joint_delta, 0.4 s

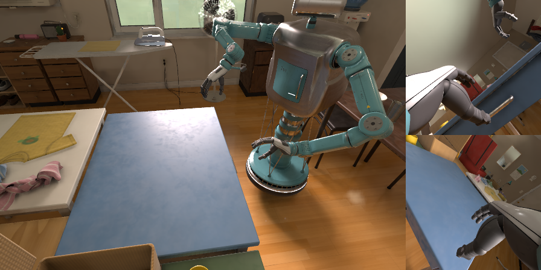R joints 108 32 -102 111 49 -75 89, 560 -101 265, 10 0 -99, 99 -2 10, 76, tips 15 1 125, 21 92 126, 4 92 126. L joints 44 56 -93 97 -91 -61 148, 507 222 108, 82 -32 -47, -44 17 -88, 80, tips 15 1 124, 21 -94 126, 4 -94 125. Torso joints 250. Base. Camera 1082 727 785, -38 -68 -63, -87 49 1

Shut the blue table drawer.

done
